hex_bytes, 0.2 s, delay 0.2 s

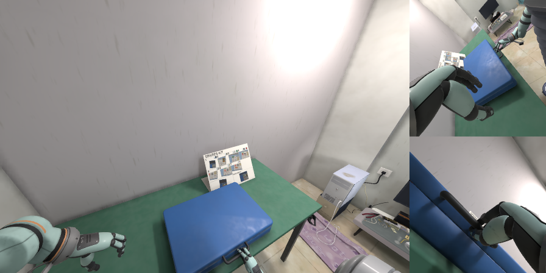R 168 771 342, -39 45 80, -20 -89 41, 0, tips 13 41 102, 18 46 106, 3 38 103. L -261 463 189, 0 100 0, -78 0 -62, 40, tips 12 -13 104, 18 -66 105, 3 -66 105. Base. Head -29 26. Camera 1611, 0 44 90, 100 0 0

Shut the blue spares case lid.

8018147F9800800800FFF8008008008008008008008008008008008008008008007F8800800800800800800800800800800800800800800
